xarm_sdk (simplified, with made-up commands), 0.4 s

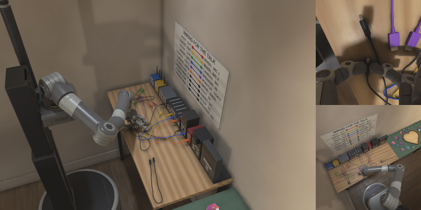R 465 35 9, 8 1 -100, 95 -30 7, 5, tips 0 -16 158, 30 108 169, 0 12 159, -30 112 167. Base. Camera 155 -1349 1382, 26 72 -64, 94 -35 -1
arm.set_servo_cartesian([464.8, 35.1, 9.4, 176.0, -1.9, 72.7])
arm.set_gripper_position(28)
arm.move_thumb(0.0, -16.1, 157.7)
arm.move_index(30.3, 108.2, 169.4)
arm.move_middle(0.0, 12.1, 159.3)
arm.move_ring(-30.3, 112.0, 167.5)
base.move(0.0, 0.0, 0.0)

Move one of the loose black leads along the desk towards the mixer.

arm.set_servo_cartesian([465.2, 35.0, 7.9, 177.1, -2.2, 72.9])
arm.set_gripper_position(99)
arm.move_thumb(0.0, -21.5, 157.6)
arm.move_index(30.3, 124.8, 157.4)
arm.move_middle(0.0, 19.5, 160.3)
arm.move_ring(-30.3, 125.1, 156.4)
base.move(0.1, 0.0, 0.0)
